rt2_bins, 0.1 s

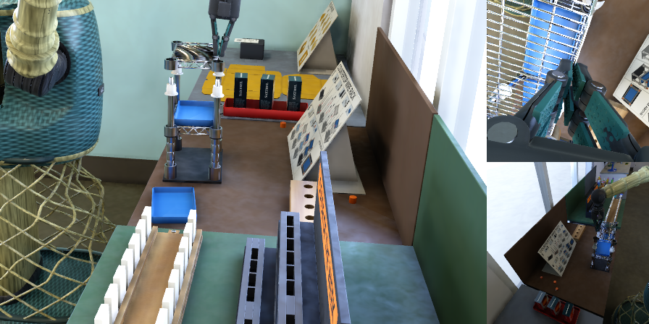R 586 -216 348, -8 -1 -100, 99 8 -8, 4. Base. Camera 747 -2013 753, -4 93 -38, 100 6 5

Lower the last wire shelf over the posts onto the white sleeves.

0 128 128 121 128 128 128 255 128 128 128
